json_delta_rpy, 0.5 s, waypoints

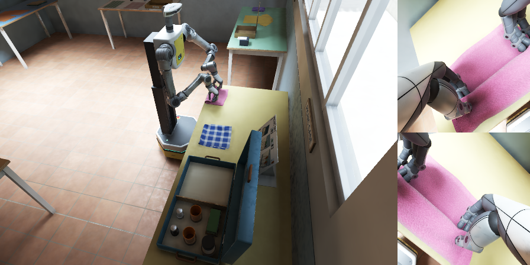R 425 -103 30, -28 -4 -96, 95 11 -28, 16, tips 16 34 135, 25 66 135, 7 66 135, -11 67 131. L 425 75 30, -28 2 -96, -96 9 28, 13, tips 16 -36 134, 24 -65 135, 7 -65 135, -12 -64 131. Base. Camera 819 -1765 1326, -22 67 -71, 96 26 -5

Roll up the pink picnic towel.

{"right": {"position": {"x": 8.2, "y": 0.2, "z": 0.0}, "rotation": {"roll": 0.7, "pitch": -4.5, "yaw": 1.1}, "grip": 0.37, "thumb": {"thumb_x": -2.5, "thumb_y": -14.3, "thumb_z": -1.9}, "index": {"index_x": 0.0, "index_y": 11.0, "index_z": 0.0}, "middle": {"middle_x": 0.0, "middle_y": 11.2, "middle_z": 0.0}, "ring": {"ring_x": 0.0, "ring_y": 11.2, "ring_z": 0.1}}, "left": {"position": {"x": 8.2, "y": 0.2, "z": 0.0}, "rotation": {"roll": -0.5, "pitch": -5.0, "yaw": -1.1}, "grip": 0.36, "thumb": {"thumb_x": -2.4, "thumb_y": 14.8, "thumb_z": -0.5}, "index": {"index_x": 0.1, "index_y": -12.4, "index_z": 0.4}, "middle": {"middle_x": -0.2, "middle_y": -12.1, "middle_z": 0.2}, "ring": {"ring_x": 0.0, "ring_y": -12.8, "ring_z": 0.0}}, "base": {"forward": 0.1, "left": 0.5, "turn_left": 0.0}}
